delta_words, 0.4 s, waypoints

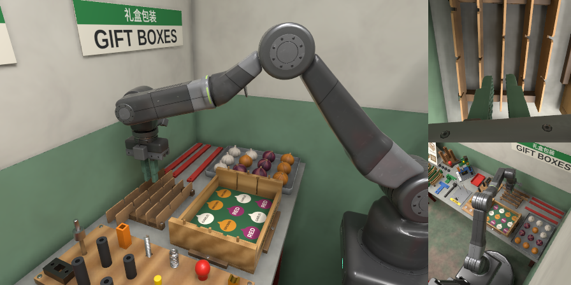R -185 397 656, 1 100 0, 95 -1 -31, 14. Base. Camera 499, 0 40 92, 100 0 0

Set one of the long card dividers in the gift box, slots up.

R left 37 down 24 near 7 cw 7 B500500500
